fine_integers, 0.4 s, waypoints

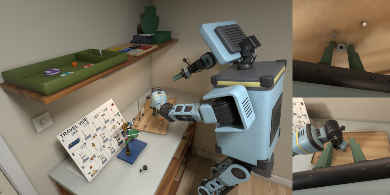R 502 -39 324, 65 55 -53, 65 -76 0, 40. L 583 81 20, 1 0 -100, -6 -100 0, 32. Base. Camera -160 899 782, 64 -61 -48, -70 -71 -4
50249,-3895,32361,-23315,-8643,-13004,3978,58292,8064,2004,31399,-941,82,3214,0,0,0

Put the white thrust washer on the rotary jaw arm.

50263,-3929,32346,-23316,-8643,-12999,3978,58294,8068,2020,31396,-934,82,14,-6,31,4
